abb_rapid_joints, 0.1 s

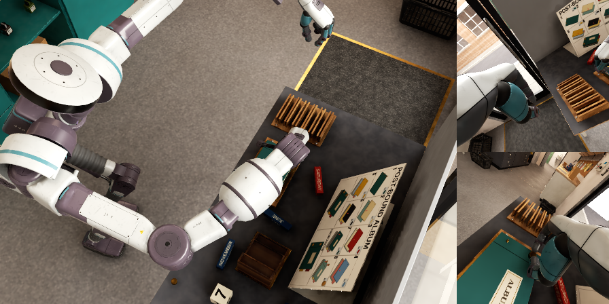R joints 124 18 -81 76 100 -64 -22, 831 146 906, -2 -1 -100, 22 98 -1, 3, tips 22 40 133, 27 72 135, 9 54 86. L joints -39 116 102 82 91 -79 5, 819 476 1123, -1 -1 -100, -97 26 0, 2, tips 21 -41 153, 24 -74 155, 9 -54 92. Torso joints 276. Base. Camera 845 -683 2372, -14 47 -87, 97 25 -1
T_ROB_R: MoveAbsJ [124.4,17.5,-81.0,75.8,99.6,-63.7,-21.7], vmax, fine, tool0;
T_ROB_R: g_MoveTo 2.8;
T_ROB_R: Set_thumb [22.0,39.9,133.5];
T_ROB_R: Set_index [26.9,71.9,135.5];
T_ROB_R: Set_middle [8.6,54.2,86.1];
T_ROB_L: MoveAbsJ [-39.0,115.7,102.1,82.5,91.0,-79.2,4.6], vmax, fine, tool0;
T_ROB_L: g_MoveTo 2.4;
T_ROB_L: Set_thumb [21.3,-41.3,152.8];
T_ROB_L: Set_index [23.8,-74.3,155.2];
T_ROB_L: Set_middle [9.0,-53.9,92.4];
Set_torso [275.9];
Set_base [0.0,0.0,0.0];

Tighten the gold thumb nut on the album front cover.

T_ROB_R: MoveAbsJ [127.1,19.7,-85.5,82.1,89.9,-58.5,0.7], vmax, fine, tool0;
T_ROB_R: g_MoveTo 0.0;
T_ROB_R: Set_thumb [25.9,49.4,129.4];
T_ROB_R: Set_index [28.5,63.4,131.5];
T_ROB_R: Set_middle [8.5,54.2,85.9];
T_ROB_L: g_MoveTo 2.5;
T_ROB_L: Set_thumb [21.8,-40.6,153.3];
T_ROB_L: Set_index [23.8,-74.2,155.2];
T_ROB_L: Set_middle [9.0,-53.9,92.5];
